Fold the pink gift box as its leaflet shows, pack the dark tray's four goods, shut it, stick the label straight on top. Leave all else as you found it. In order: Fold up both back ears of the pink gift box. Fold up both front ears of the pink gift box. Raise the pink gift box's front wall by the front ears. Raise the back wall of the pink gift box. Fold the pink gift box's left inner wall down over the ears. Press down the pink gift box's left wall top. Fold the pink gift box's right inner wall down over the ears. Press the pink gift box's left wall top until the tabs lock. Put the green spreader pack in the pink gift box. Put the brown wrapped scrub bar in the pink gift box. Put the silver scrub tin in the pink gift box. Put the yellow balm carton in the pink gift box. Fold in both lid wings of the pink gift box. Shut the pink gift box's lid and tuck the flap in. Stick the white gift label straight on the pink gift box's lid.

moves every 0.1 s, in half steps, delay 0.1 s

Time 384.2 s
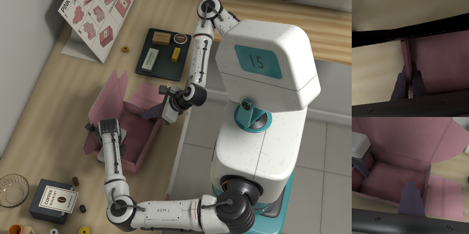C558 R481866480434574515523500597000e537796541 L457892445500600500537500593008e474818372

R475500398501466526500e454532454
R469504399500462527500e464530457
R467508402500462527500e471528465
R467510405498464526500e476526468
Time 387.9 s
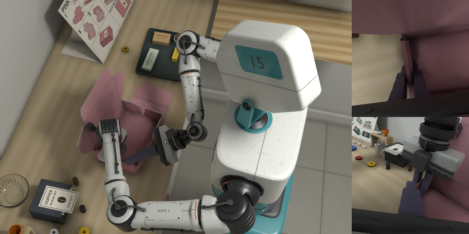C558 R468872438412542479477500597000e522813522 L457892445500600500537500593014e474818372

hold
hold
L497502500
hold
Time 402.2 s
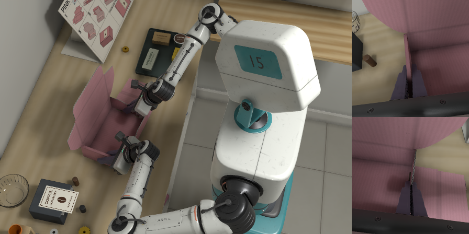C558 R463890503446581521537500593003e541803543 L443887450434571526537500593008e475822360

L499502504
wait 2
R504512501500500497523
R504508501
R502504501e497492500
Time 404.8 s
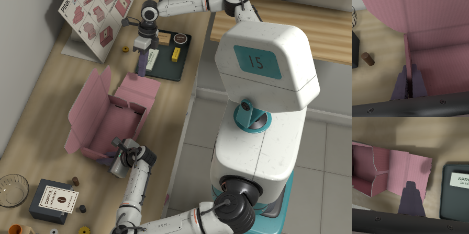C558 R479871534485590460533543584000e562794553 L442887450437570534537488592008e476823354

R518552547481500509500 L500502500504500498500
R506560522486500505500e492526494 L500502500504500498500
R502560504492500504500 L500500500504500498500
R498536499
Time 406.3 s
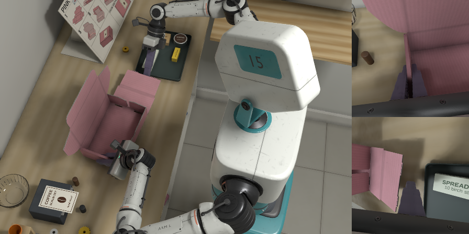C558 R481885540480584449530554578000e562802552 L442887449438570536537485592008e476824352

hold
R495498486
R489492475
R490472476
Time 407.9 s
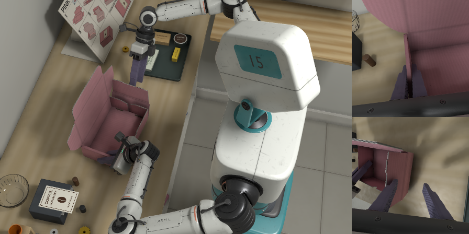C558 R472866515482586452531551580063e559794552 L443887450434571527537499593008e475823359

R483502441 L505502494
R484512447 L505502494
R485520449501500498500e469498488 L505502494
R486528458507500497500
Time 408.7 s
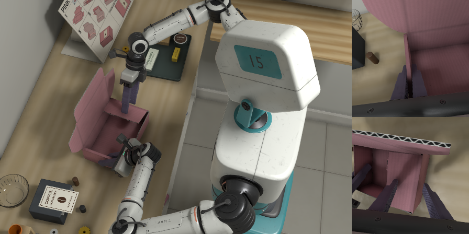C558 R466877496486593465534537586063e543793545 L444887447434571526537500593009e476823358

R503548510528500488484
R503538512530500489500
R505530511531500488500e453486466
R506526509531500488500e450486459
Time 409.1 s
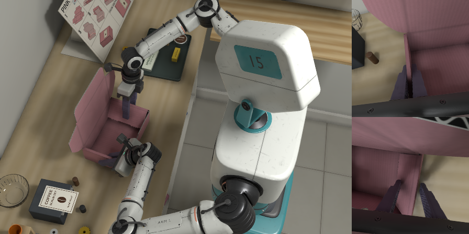C558 R467885497493598483536518592048e536792540 L444887448434571526536500593009e476823358

R503520510528500488460e455490460 Le496492502
R503512510517500493460
R503504510507500497473
R505504511
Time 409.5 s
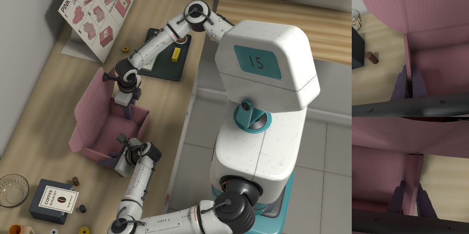C558 R468888498499600499536501593024e528790533 L444887448434570526537500593008e475822359

R503504512
hold
hold
R503506507
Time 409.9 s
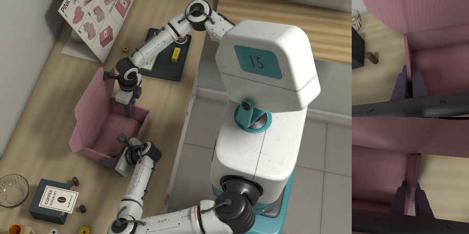C558 R468888499499600498536502593016e529790534 L444887448434570526537500593009e475822359

hold
hold
hold
hold
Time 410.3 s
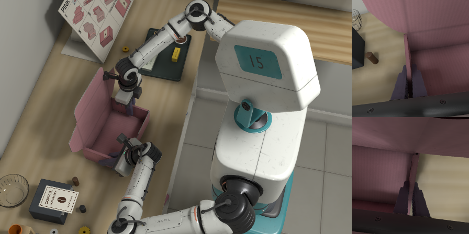C558 R468888500500600500536500593009e528790534 L444887448434570526537500593008e475822359

R500512500500500500497
R500518500
R500524500
R500530500500500500506
R500534500
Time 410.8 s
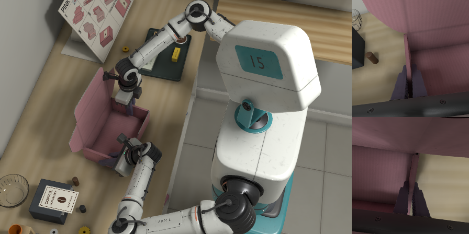C558 R468889500500600501536500593010e528791533 L444887448434570526536500593008e475822359

R503530500
R503524500
hold
hold
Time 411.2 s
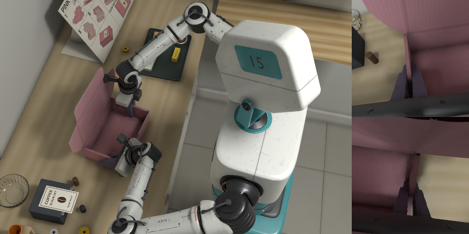C558 R468892500499600501536500593010e528792533 L444887448434570526536500593008e475822359

hold
L500506500500500500506
L501512498
L500518497
L501524496
L501530496
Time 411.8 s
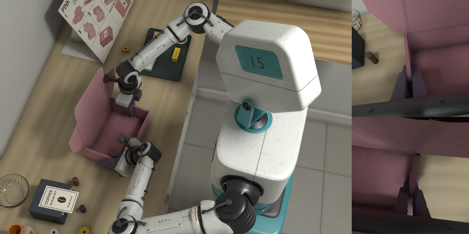C558 R468892500499600501536500593009e527792533 L444888448434570526536500593009e475823359

L501530496498500496500
L501524496
hold
hold
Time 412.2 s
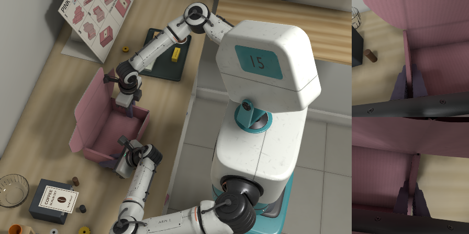C558 R468892500499600501536500593009e527792533 L445890448433570526536500593009e476824359

hold
R503506500498500499521
R503500500
hold
R500494500
R498464499
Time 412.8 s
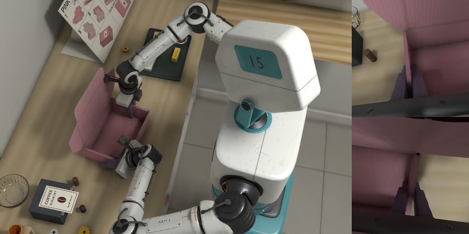C558 R468892500500600500536500593026e528792533 L445890448434570526537500593009e476824358

R498432499e507460507
R500420500
R498426496
R491452481
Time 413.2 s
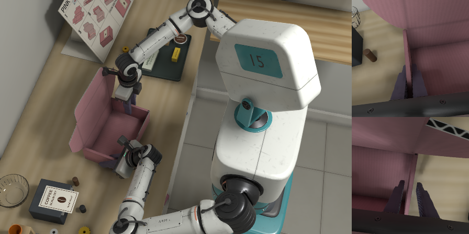C558 R468877500499600500536500593030e530784535 L445890448434570526537500593009e476824359

R486478468
R490502473
R494516488
R497524498
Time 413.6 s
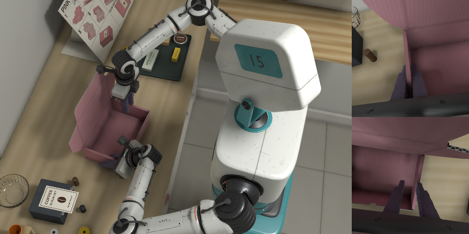C558 R466873495500600500536500593030e527783532 L445890448434570526537500593009e476824359

R498518499
R498492499
R496468495500500500470e501476496
R484456471
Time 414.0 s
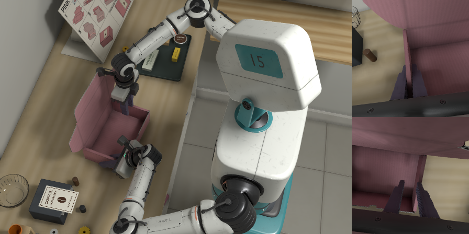C558 R466874495500600500536500593030e527784532 L445890448434570526537500593009e476824359

R471464445500500503500
R459480426
R456494417502500504500
R454500413e453502429
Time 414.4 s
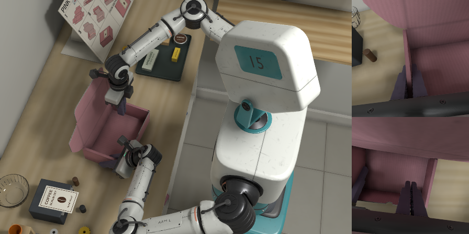C558 R461866484499600501536500593000e521780525 L445890448434570526537500593009e476824358

R453498412501500506500e455500423
R454498413501500506500
R456502414501500506500
R459510421
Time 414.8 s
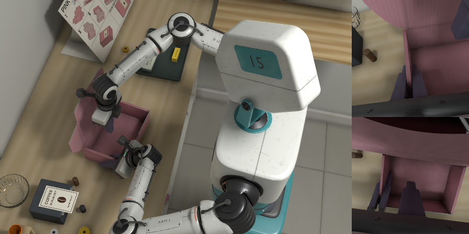C558 R450866462495600502536500593000e510782503 L445890448434570526537500593009e476824359

R466518431500500503500
R479528458
R488532482
R495522496
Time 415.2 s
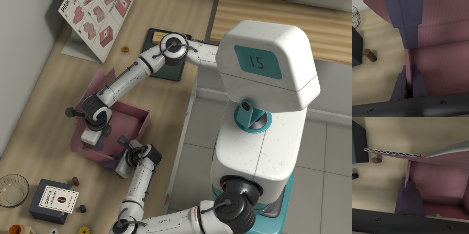C558 R444871449494600503536499593000e506788492 L445890448434570526537500593009e476824359

R498508499
hold
hold
R499502502
R499508502
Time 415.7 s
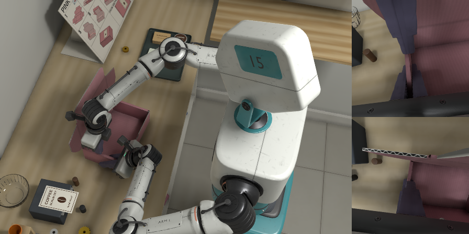C558 R444872449494600503536500593000e506788492 L445890448434570526537500593009e476824358

R500512500
R498512499e499498494
R498510499
R498514499
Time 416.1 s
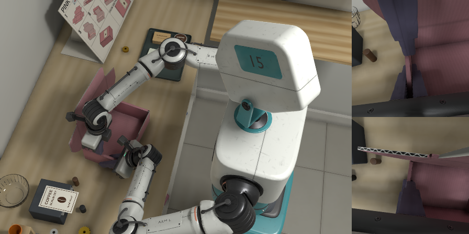C558 R443874449493600503536500593000e506788491 L445890448434570526537500593009e476824359

R500518500
R501522498
R501526498
R501530498
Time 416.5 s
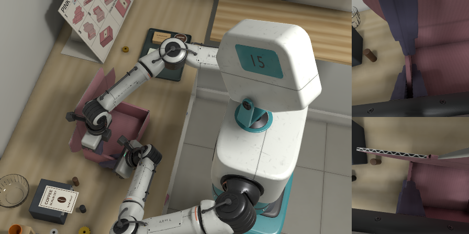C558 R443874449493600502536500593000e506789491 L445890448434570526537500593009e476824358

R501534498
R501538498
R501540498
hold
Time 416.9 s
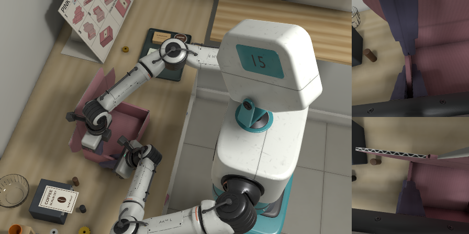C558 R443874449493600502536500593000e506789491 L445890447434570526537500593009e476824358

R494504501 L496504499500500500500
hold
hold
R502506497 L496504499
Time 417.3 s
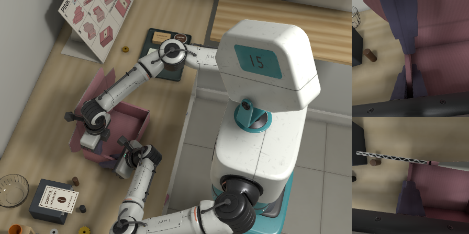C558 R443874450494600503536500593000e506789491 L444890447434570526537500593009e476824358

hold
hold
hold
R501510498
R501516498
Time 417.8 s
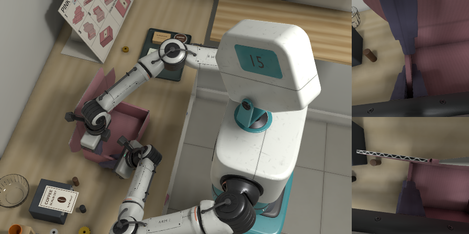C558 R443874449493600503536500593000e506789491 L444890447434570526537500593009e476824358

R501522498
R501528498
R502534497
R504538498
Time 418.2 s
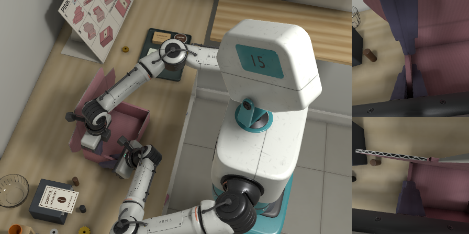C558 R443875449493600502537500593000e506790491 L444890447434570526537500593009e476824358

R504538498
hold
hold
hold
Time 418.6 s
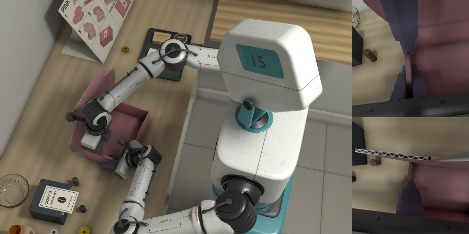C558 R443875449493600502537500593000e506790491 L444890447434570526537500593009e476824358

hold
hold
hold
hold
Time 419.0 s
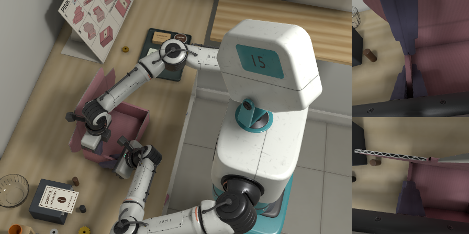C558 R443875449493600502537500593000e506790491 L444890447434570526537500593009e476824358

hold
hold
hold
hold
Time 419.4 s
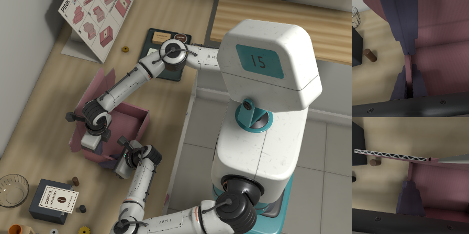C558 R443875449493600502537500593000e506790491 L444890447434570526537500593009e476824358

R504528498 L497504500498500499519
R504518498
R502508497
R502500497
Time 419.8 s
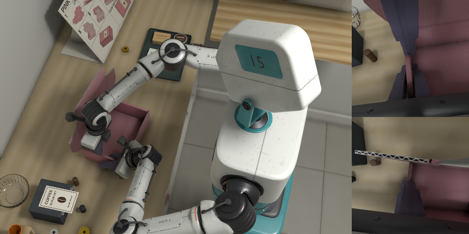C558 R443875449493600503537500593000e506790491 L444890447434570526536500593028e476824358

R502498497 L499504504501500498500
hold
hold
R501496498 L502500501
R507468500 L511482498
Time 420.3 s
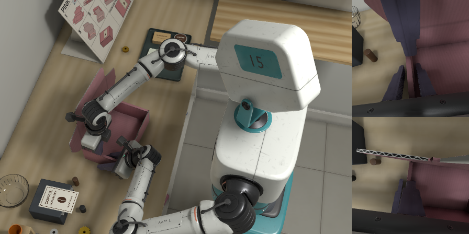C558 R443874449494600503536500593000e506789491 L444890447434570526536500593028e476824358

R517440510499500502540e508452530 L522462494
R532440545498500499540 L527452490
R544458579497500493540 L525454489
R551472601497500493540 L524456490e492480497
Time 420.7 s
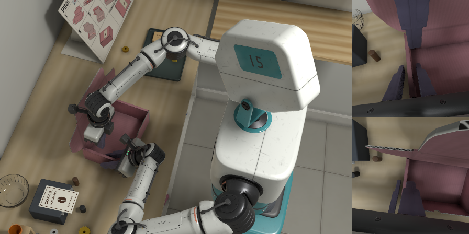C558 R447864453493600502536500593004e508781499 L448883446434570526537499593028e475822356

R552478609497500493540 L524454490498500499500
R552482612497500493540e553480587 L523450485498500496500
R551484611497500493540 L518448478496500492540
R550488612499500494540 L505448472494508488540
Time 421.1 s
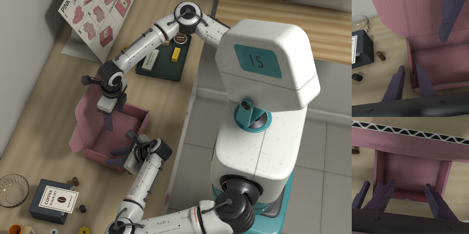C558 R458859477497600500536501593083e519776521 L454873443435572526537500593028e474817355

R549492614501500496525 L496452468491518486540
R547492613501500498500e569498565 L486462465489528487540
R547492613e574496558 L477470466488538489540
R547494613e574500551 L476474468489542492540
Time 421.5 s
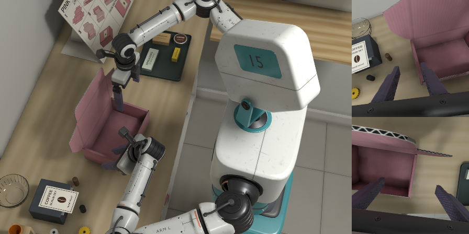C558 R469856502499600499536501593128e535776537 L453862436446579529549502587064e473808343

R547494613e572508544 L475474470489542492540
R547492613e569508538 L473474468489544492525
R547494616e568510532 L473476468490544493500
R546492614e563510526 L476476468490542493500
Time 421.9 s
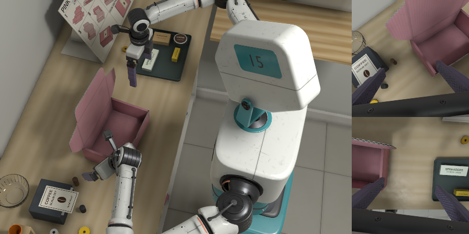C558 R481854530499600499536501593128e555777550 L447856428464585538577504563128e478797327

R547492613e555508520 L476476468489542492500
R547494613e553508516 L475476470489544492500
R547494613e543506512 L475478470489544492500
R547492613 L475476470489544492500
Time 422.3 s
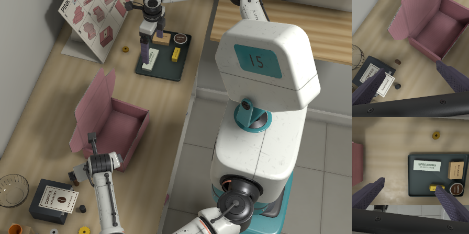C558 R490853552500600499536501593128e565779553 L442851422480590540592503539128e479793324

R543492605 L478478472490540493500
R528498564 L487486483492524497500
R509500521 L496496495497508500500
L500502497
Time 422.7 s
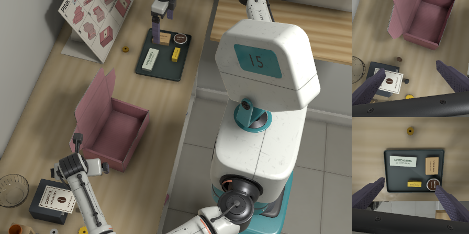C558 R499851573500600498536502593128e571781554 L438846417496593537599500512128e478791327

L501502498500500500500
hold
hold
hold
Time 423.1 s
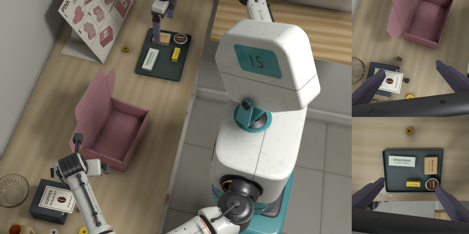C558 R499851573500600499536501593128e571781554 L438846416496593537599500511128e478791326

R498502499 L500502500
hold
R498502499 L499502502
hold
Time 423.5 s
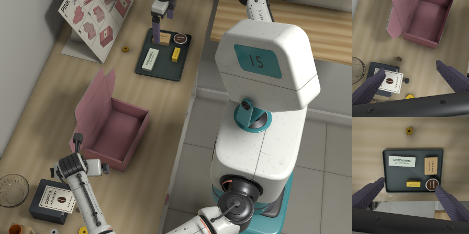C558 R498851573500600499536501593128e571781554 L438846416496593537599500511128e478791326

hold
hold
R494512495503522502460
R486522492508542503460
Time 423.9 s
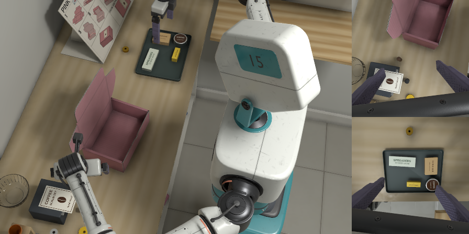C558 R498853572499600500543500590128e571781554 L438846417496593537599500511128e478791327

R484526491508548503460
R484528491506548505460
R485528489508546503463e490496497
R485526489508546503500
